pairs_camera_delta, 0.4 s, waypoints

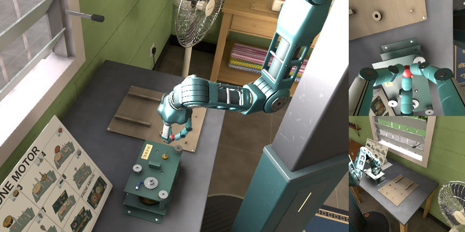R -8 61 1022, -9 71 70, 53 63 -57, 11, tips 0 -14 151, 13 7 152, -12 7 152. Base. Camera 892, 9 -71 -70

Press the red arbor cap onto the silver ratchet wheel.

position x=-39 y=+53 z=-74 rotation rx=+0.4 ry=-7.1 rz=-6.8 grip=-1 thumb thumb_x=+0 thumb_y=+20 thumb_z=-12 index index_x=-28 index_y=-16 index_z=-21 middle middle_x=+28 middle_y=-14 middle_z=-20 | base forward=+0 left=+0 turn_left=+0.0
